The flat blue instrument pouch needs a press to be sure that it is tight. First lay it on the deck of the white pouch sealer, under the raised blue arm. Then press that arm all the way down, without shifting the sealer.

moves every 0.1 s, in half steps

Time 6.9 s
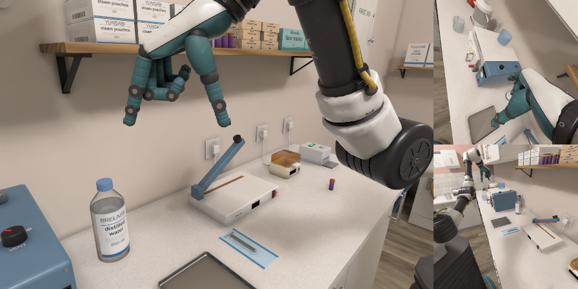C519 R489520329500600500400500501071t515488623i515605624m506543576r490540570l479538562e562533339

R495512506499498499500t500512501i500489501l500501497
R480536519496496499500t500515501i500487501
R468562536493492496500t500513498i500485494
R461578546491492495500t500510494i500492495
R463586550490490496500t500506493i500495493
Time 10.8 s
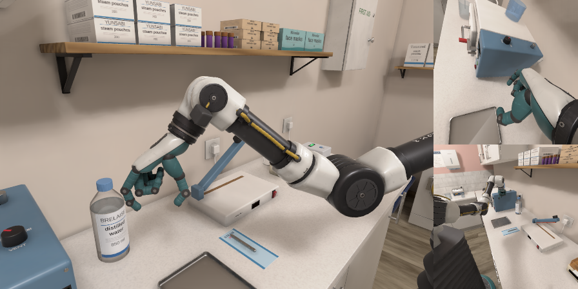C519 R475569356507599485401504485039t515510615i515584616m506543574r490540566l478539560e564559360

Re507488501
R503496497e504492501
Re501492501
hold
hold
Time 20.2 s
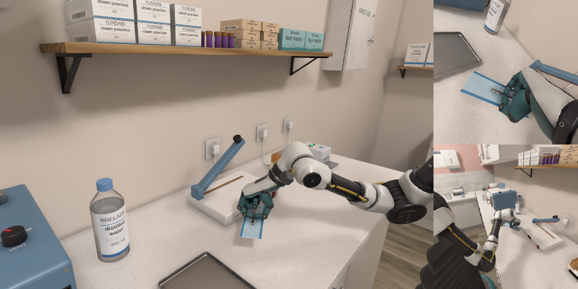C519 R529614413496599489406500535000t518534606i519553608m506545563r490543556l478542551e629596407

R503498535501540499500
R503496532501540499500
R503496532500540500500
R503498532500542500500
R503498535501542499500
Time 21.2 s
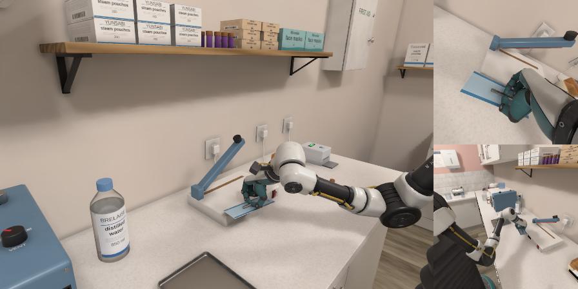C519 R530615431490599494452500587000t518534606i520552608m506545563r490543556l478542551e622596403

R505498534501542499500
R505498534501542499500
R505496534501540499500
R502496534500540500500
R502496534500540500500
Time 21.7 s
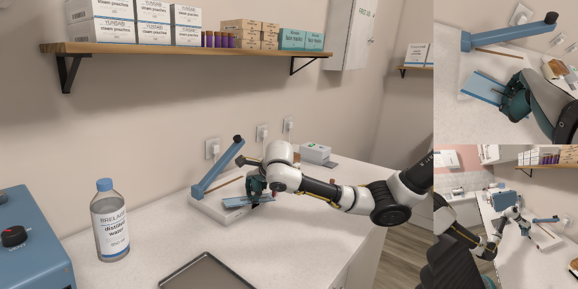C519 R531615440489599498485501599000t518534606i520552607m506545563r490543556l478542551e615594403

R505498534500542500500
R505496534501542499500
R505496534501542499500
R502496534501540499500
R503498535500540500500
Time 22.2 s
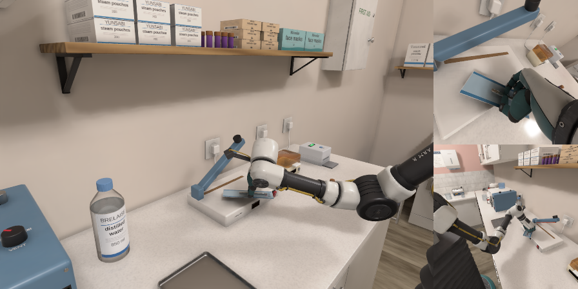C519 R531615450490599502520501598000t518534606i520552607m506545563r490543556l478542551e606590404

R503498535500540500500
R503498535500542500500
R502496537500542500500
R501498538501540501500
R497502545503540500500
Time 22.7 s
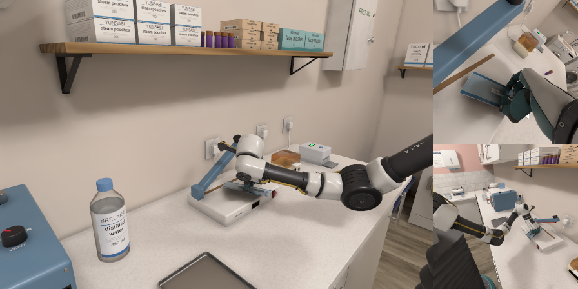C519 R531615459490599505553501585000t518534606i520552607m506545563r490543556l478542551e596583406

R493506550501540499500
R490506553500536500500
R487508550500532500500
R491512540500524500500
R495516520
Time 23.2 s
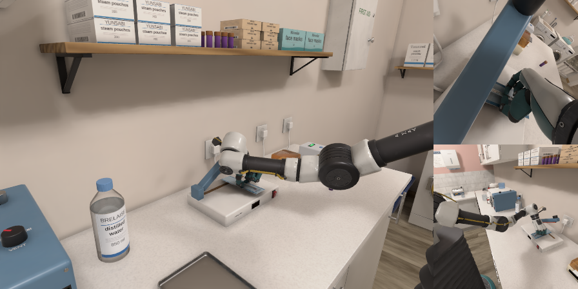C519 R529619472493600507575501566000t518534606i520552607m506545563r490543556l478542551e581568407

R500516506501504501500
Ri501492495
hold
hold
hold
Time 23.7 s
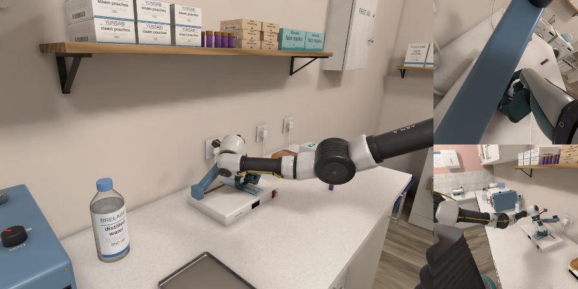C519 R528621473493599508576501564000t518534607i522551607m506545563r490543556l478542551e579566407

hold
R505496497
hold
hold
hold
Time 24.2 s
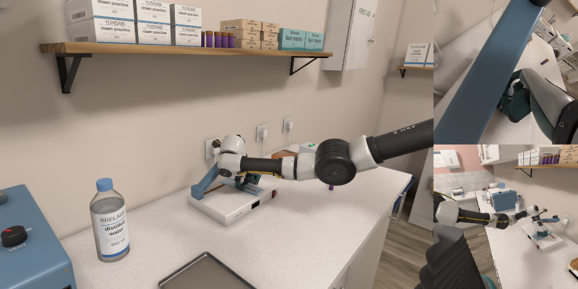C519 R528621473493599508576501565000t518534607i522551607m506545563r490543556l478542551e580566407

Rt500502499i498495497
Rt500501500i500499500
Rt500498500i501501500
Rt500496501i502503500
Rt500493500i501511500m500499502r500499501l500499501
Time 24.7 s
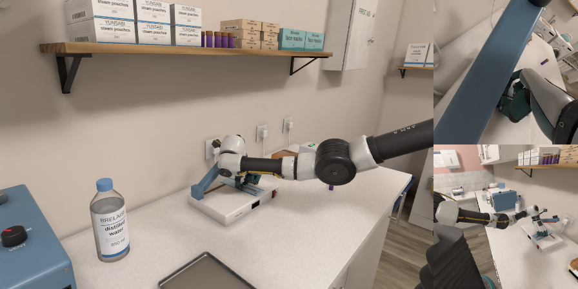C519 R529621473493599508576501565002t518532607i522553608m506545563r490543556l478542551e580566407

Rt500493500i498511500m500499505r500499502
Ri497507500m500500506r500498506l501498505
Rt500500499i496502500m500500506r500499504l501499503
R503486497500498500500t500502499m500500506l501499505
R505466497501494501500t500504499m500499505r500498503l500499504
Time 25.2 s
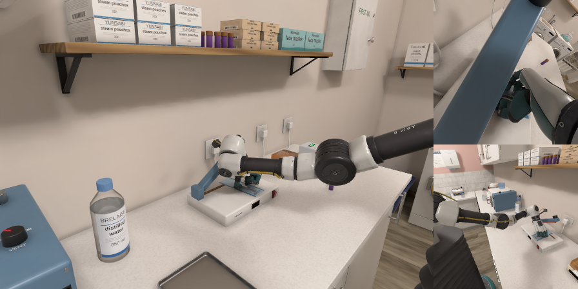C519 R528621473493599508576501565012t518527606i519563608m506544571r490541561l479540555e580567407

R507450495504488504500i499500500r500498504l500499504
R511444494509478508500l500500502
R512442492509470511500t500504500i500495500r500501503
R514438491511464512500t500504500
R511430491509462514500t500504500i501495500
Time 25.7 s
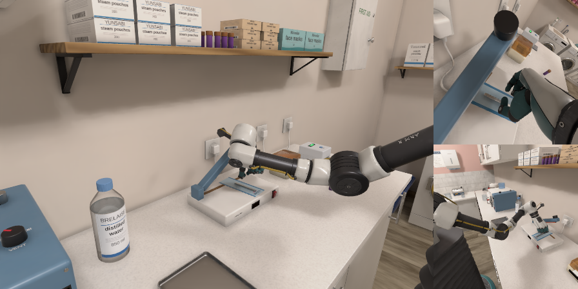C519 R530608472484598512562501578005t518532606i518560608m506543574r490540566l478539559e593577412

R508418491509462514500t500503500i501495500
R504404496509464514500i501495500
R500392500506468514500t500502500i500495500
R496384504505472512500t500503500i500495500
R491382510503474511500t500503500
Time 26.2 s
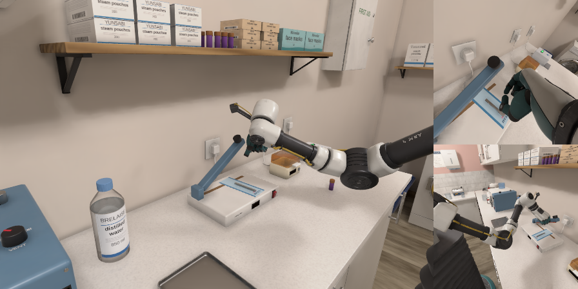C519 R530585472470595512537500593000t518536606i519553608m506543574r490540566l478539559e604576423

R481394521502478510500t500503500
R465424539502484507500t500504500
R455458553502492504500t500504500
R456492558t500505500
R472516552t500502498i500497498m500500499r500500499
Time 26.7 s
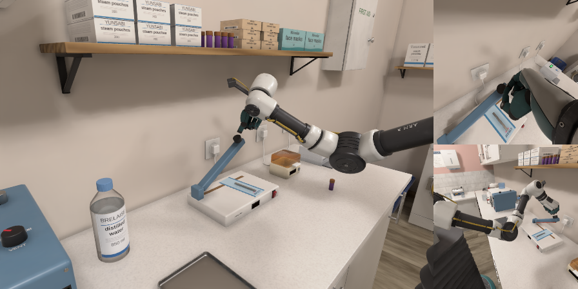C519 R521570482464593509525501597000t517540607i519552609m506543574r490540566l478539559e597566426

R494536540501500501500i501497498m500500497r500500497l501500498
R514546529
R527554524t501502499m500500497r500500497l500500497
R530554524m500500497r500500497
R530562524r500501498l500501498
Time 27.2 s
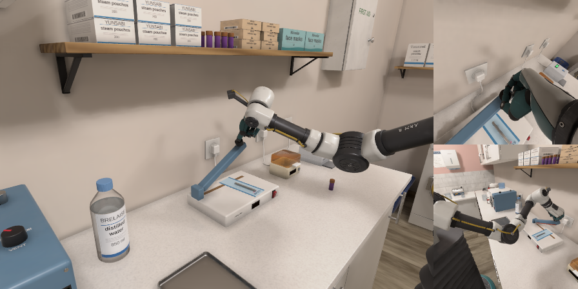C519 R523581491463593509525500597000t518540606i520551608m507543570r490540562l479539556e603568429

R528564523
R525568520r500501499
R522568517t500502499
R519566515
R516562512
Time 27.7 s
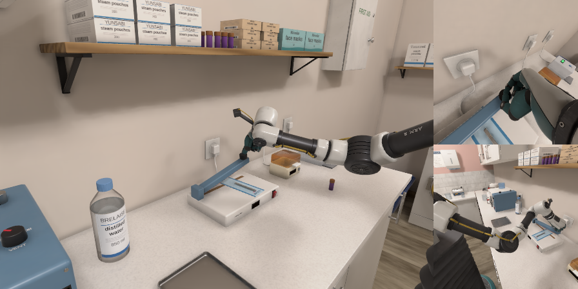C519 R529598496463593509525500597000t518540606i520551607m507543569r490541561l479540555e612571432

R512552508i500499499
R509542505
R506528503t501505497i501496497m500500499
R504520498t501508496i501493496m500500498r499501498l500500498
R504516498m500500497r499500497
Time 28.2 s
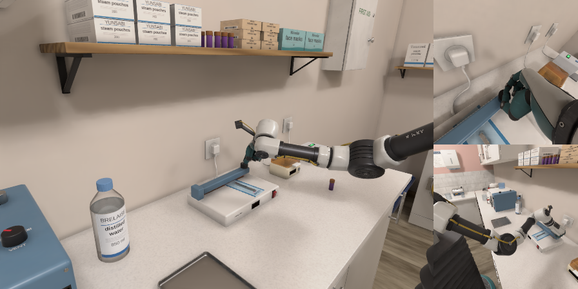C519 R531608498463593509525500597000t518540605i520551607m507543567r490542560l479540554e614574430

R501514499m500500497r500501497l500501498
R501510499i500493496r500501498l500501498
Rm500501498r500501498
hold
Rm500501498r500501499
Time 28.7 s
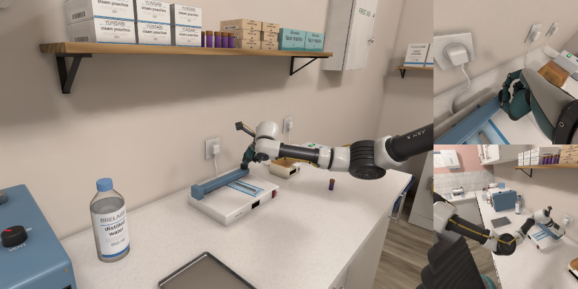C519 R531609498463592509525500597000t519540605i523550607m507545563r490543556l478541551e613574430

R501508499i498494497l500500499
R498492496t500507497i498495497
R497470495t500506497
R492444490t500505497i499495497
R489426485r500500499l500501500
R486418479t501506497i501494496
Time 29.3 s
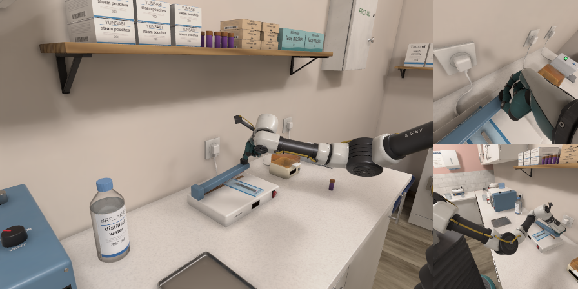C519 R529601497463593509526500597000t517541605i520550607m507545562r490543556l478542551e613572431

R482416475
R477418474l501500500
R473424473t501507497i497495497
R471428469
R470430468
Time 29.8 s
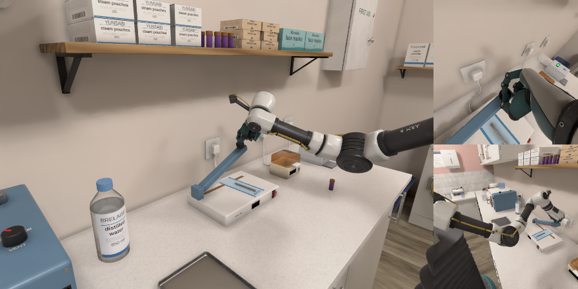C519 R524582491463593509525500597000t518541605i524549607m507545562r490543555l478542550e603568430

R472432462
R475436453
R479446433t501501504i496498502m500500502r500499502l500499501
R483456415t500480517i493516515m500499506r500498504l501497503
R486464402t497455519i495539519m500498508r500498508l501498507
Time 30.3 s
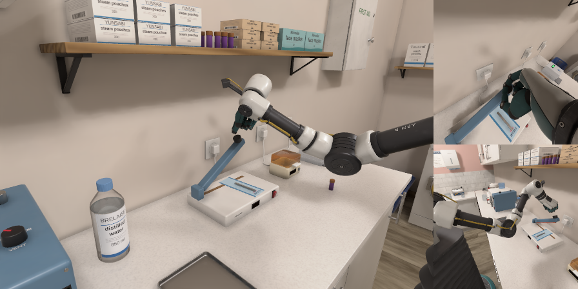C519 R517569477463593509525500597000t518536613i521553614m507544565r490542557l478541552e592567421

R489468399t499451510i496552510m500500506r500499505l501498507
R491474408t498468499i497537500m500500506
R495478425r500500502
R497484452l500500501
R499490477r500500502
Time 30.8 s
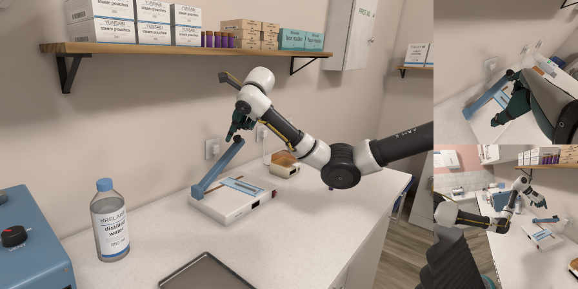C519 R515563458463593510526500597071t516488623i516604624m507543574r490541564l479539559e585571410

Rr500500502
hold
Rr500499501
R503496497
hold
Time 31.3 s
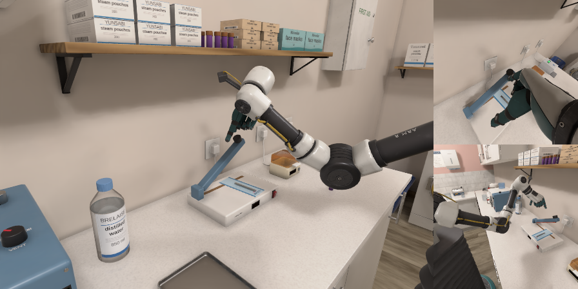C519 R515563458463593509525500597071t515488623i515604624m507543574r490540566l479539559e584570409

hold
hold
hold
hold
hold
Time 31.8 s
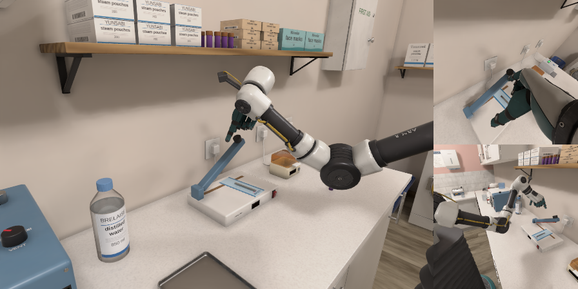C519 R515563457463593509525500597071t515488623i515604624m507543574r490540566l479539559e584570409

done
